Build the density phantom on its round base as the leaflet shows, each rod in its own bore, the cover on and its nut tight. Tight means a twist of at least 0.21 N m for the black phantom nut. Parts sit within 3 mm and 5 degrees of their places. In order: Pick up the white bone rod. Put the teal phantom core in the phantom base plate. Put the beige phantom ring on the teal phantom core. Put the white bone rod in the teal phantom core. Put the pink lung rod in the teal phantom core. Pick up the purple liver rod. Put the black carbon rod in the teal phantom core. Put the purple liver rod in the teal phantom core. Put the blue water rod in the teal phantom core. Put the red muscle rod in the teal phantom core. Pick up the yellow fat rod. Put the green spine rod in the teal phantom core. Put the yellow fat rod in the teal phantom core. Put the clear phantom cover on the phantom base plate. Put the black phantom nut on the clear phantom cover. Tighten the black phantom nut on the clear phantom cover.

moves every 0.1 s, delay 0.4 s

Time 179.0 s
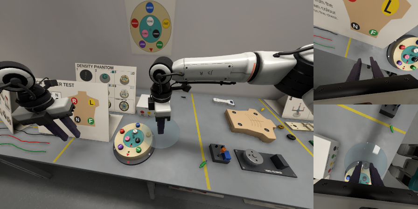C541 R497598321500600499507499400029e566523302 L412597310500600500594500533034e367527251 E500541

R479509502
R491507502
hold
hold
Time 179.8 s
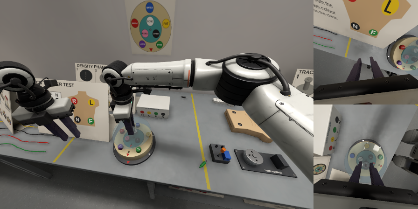C541 R471601322500600500508500400029e543527301 L412597310500600500594500533034e367527251 E500541

R500503500501500499500
R500507499
R500508498501500500500
R500508499
R501511500
R500514500e498503500
R500513501
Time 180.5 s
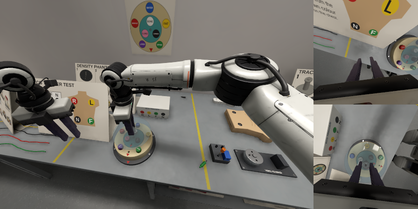C541 R471603322501600501508501400029e543527301 L412597310500600500594500533034e367527251 E500541

R500510501
R500506500
hold
R501500500
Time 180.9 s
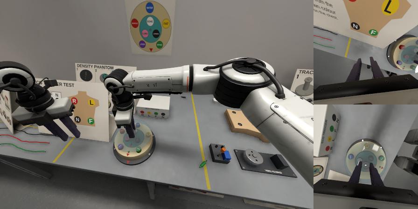C541 R471608321500600501507501400029e542529301 L412597310500600500594500533034e367527251 E500541

hold
R500500500500500499515
hold
hold
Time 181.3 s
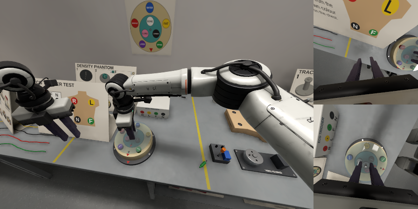C541 R471610321500600501507501400029e542530301 L412597310500600500594500533034e367527251 E500541

hold
hold
R500500500
hold
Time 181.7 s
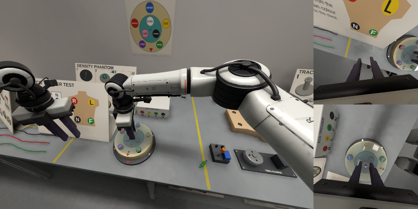C541 R471610321501600501507501400035e542530301 L412597310500600500594500533034e367527251 E500541

hold
R504487500
R510475501500500500508
R527474501500499500500
R544482501500498499500
R554490502500497498500
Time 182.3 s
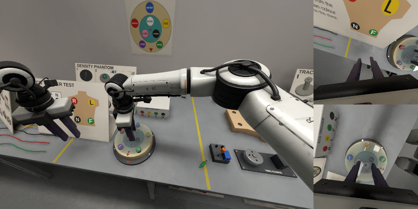C541 R471610321501600501508501400044e543529301 L412597310500600500594500533034e367527251 E500541

R556497502500497498500
R556500501500498497500
R557501501500498497500
R557500502499497497500
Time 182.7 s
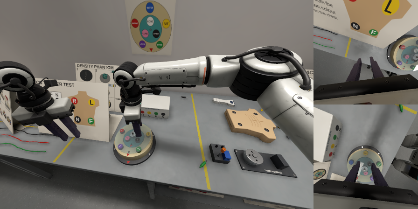C541 R485600322501600502510502400052e559523302 L412597310500600500594500533034e367527251 E500541

R556500502499497498500
R556500502500497498500e544497483
R556501502500497497500
R556500502500498497500
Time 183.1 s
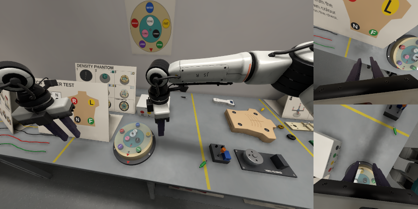C541 R510600323504600503513503401052e580522299 L412597310500600500594500533034e367527251 E500541

R556500501500498497500
R556500502500498498500
R555500502500497498500
R555500502500497497500e531504472
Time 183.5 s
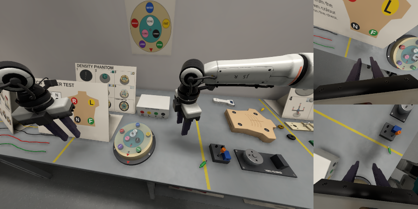C541 R534600324507600504518502402052e600522291 L412597310500600500594500533034e367527251 E500541

R556500501500498497500e527501471
R556500502500498497500
R556500502500498498500
R556500502500498498500
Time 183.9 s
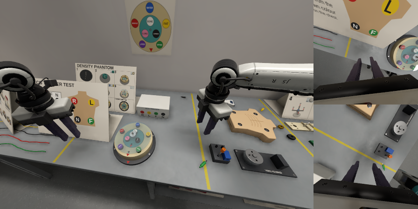C541 R558600325509599504522502403052e615524278 L412597310500600500594500533034e367527251 E500541

R555500502500497497500
R555500502500497497500
R556499502500497497500
R556499502501498497500
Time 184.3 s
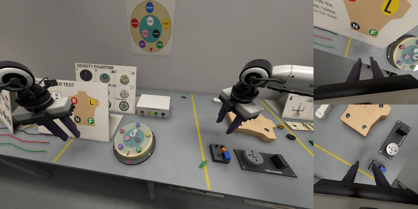C541 R583600326512599505525502403052e626527265 L412597310500600500594500533034e367527251 E500541

R555500502501498498500e508503481
R555500502500497498500
R555499502501497497500
R556500502501498497500
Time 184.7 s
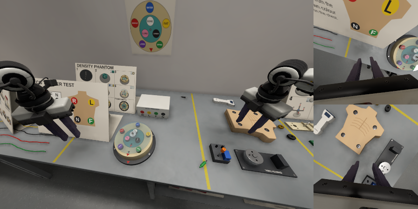C541 R607600327515599506530501405052e632530255 L412597310500600500594500533034e367527251 E500541

R556500502500498498500
R555500502500497498500
R555500503501497497500
R556500503501498497500
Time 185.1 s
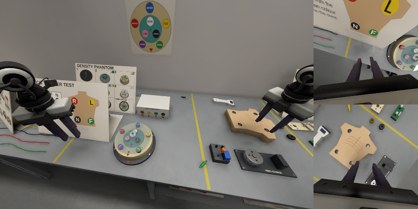C541 R631600328517598507534501406052e634532248 L412598310500600500594500533034e367527251 E500541

R556500503501498497500
R555502503501497497500e495496512
R550508502501497497500
R535523502
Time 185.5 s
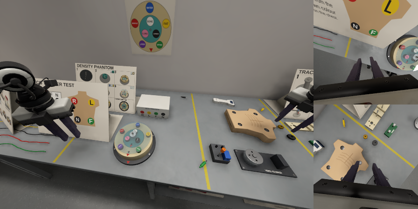C541 R656600329519598508537501407052e634533249 L412598310500600500594500533034e367527251 E500541

R518538502
R507536502
R501525502
R499513502
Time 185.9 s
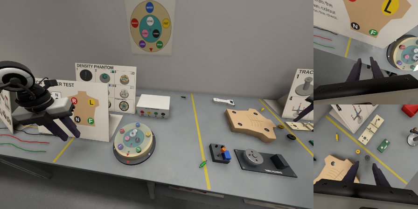C541 R678602329521597510541500409052e632533255 L412597310500600500594500533034e367527251 E500541

hold
hold
hold
hold
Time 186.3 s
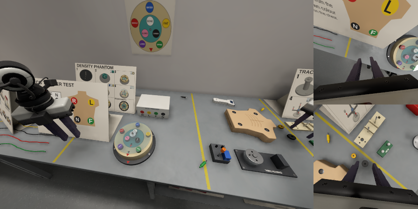C541 R681616330522597510541500409052e631537258 L412597310500600500594500533034e367527251 E500541

R500507500
R501515500
R501518501
R500517501
R500515500
